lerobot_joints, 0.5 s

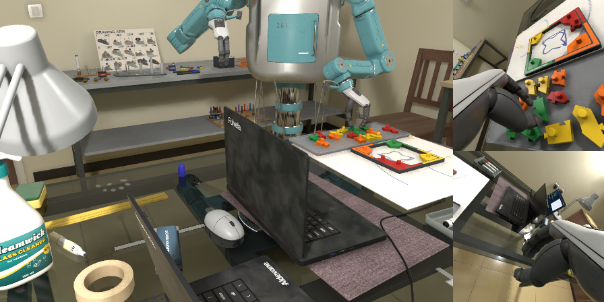R joints 36 46 -24 131 46 -94 33, 439 -230 290, 0 0 -100, 97 26 0, 31, tips 15 24 124, 24 70 125, 6 70 125. L joints 2 28 -41 118 -16 -109 106, 311 257 44, 0 0 -100, -40 -92 0, 11, tips 15 -29 124, 15 -65 125, 6 -44 74. Torso joints 363. Base. Camera 1711 6 469, -91 -16 -37, -17 99 -1
{"right_j1.pos": 35.8, "right_j2.pos": 46.2, "right_j3.pos": -23.6, "right_j4.pos": 130.9, "right_j5.pos": 45.6, "right_j6.pos": -93.7, "right_j7.pos": 32.6, "right_grip.pos": 33, "right_thumb_x.pos": 15.2, "right_thumb_y.pos": 23.8, "right_thumb_z.pos": 124.0, "right_index_x.pos": 23.6, "right_index_y.pos": 70.3, "right_index_z.pos": 124.9, "right_middle_x.pos": 6.1, "right_middle_y.pos": 70.3, "right_middle_z.pos": 125.0, "left_j1.pos": 2.2, "left_j2.pos": 28.3, "left_j3.pos": -41.1, "left_j4.pos": 118.0, "left_j5.pos": -16.5, "left_j6.pos": -109.4, "left_j7.pos": 106.1, "left_grip.pos": 11, "left_thumb_x.pos": 15.0, "left_thumb_y.pos": -29.0, "left_thumb_z.pos": 124.5, "left_index_x.pos": 15.3, "left_index_y.pos": -65.2, "left_index_z.pos": 125.1, "left_middle_x.pos": 5.9, "left_middle_y.pos": -44.0, "left_middle_z.pos": 73.8, "t1.pos": 363.5, "forward.pos": 0.0, "left.pos": 0.0, "turn_left.pos": 0.0}

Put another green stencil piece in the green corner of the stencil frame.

{"right_j1.pos": 35.8, "right_j2.pos": 46.2, "right_j3.pos": -23.6, "right_j4.pos": 130.9, "right_j5.pos": 45.6, "right_j6.pos": -93.7, "right_j7.pos": 32.6, "right_grip.pos": 33, "right_thumb_x.pos": 15.3, "right_thumb_y.pos": 23.6, "right_thumb_z.pos": 123.9, "right_index_x.pos": 23.6, "right_index_y.pos": 70.4, "right_index_z.pos": 124.9, "right_middle_x.pos": 6.1, "right_middle_y.pos": 70.3, "right_middle_z.pos": 124.9, "left_j1.pos": 1.7, "left_j2.pos": 27.9, "left_j3.pos": -41.3, "left_j4.pos": 115.5, "left_j5.pos": -17.0, "left_j6.pos": -107.0, "left_j7.pos": 107.0, "left_grip.pos": 0, "left_thumb_x.pos": 15.1, "left_thumb_y.pos": -37.5, "left_thumb_z.pos": 123.8, "left_index_x.pos": 15.4, "left_index_y.pos": -58.3, "left_index_z.pos": 125.2, "left_middle_x.pos": 5.9, "left_middle_y.pos": -43.5, "left_middle_z.pos": 72.3, "t1.pos": 363.4, "forward.pos": -0.1, "left.pos": -0.1, "turn_left.pos": 0.0}
